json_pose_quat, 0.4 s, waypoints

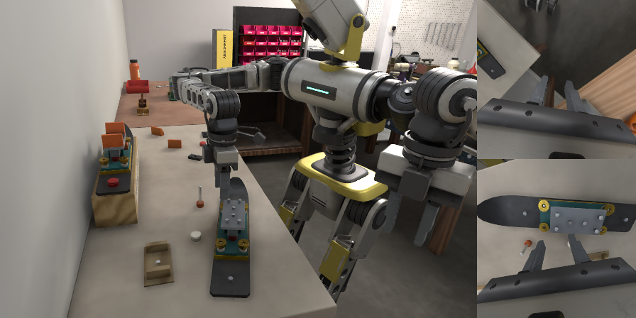R 402 -14 113, 1 0 -100, 35 94 1, 46. L 334 388 216, -1 0 -100, -21 98 0, 34. Base. Camera 786 555 514, -55 -72 -42, -81 59 3
{"right": {"position": [0.402, -0.014, 0.113], "rotation": [0.004, 0.180, 0.984, 0.003], "gripper": 0.046}, "left": {"position": [0.334, 0.388, 0.216], "rotation": [0.004, 0.106, -0.994, 0.001], "gripper": 0.034}, "base": [0.000, 0.000, 0.000]}

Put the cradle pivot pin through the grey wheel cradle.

{"right": {"position": [0.402, -0.046, 0.112], "rotation": [0.004, 0.552, 0.834, 0.000]}}
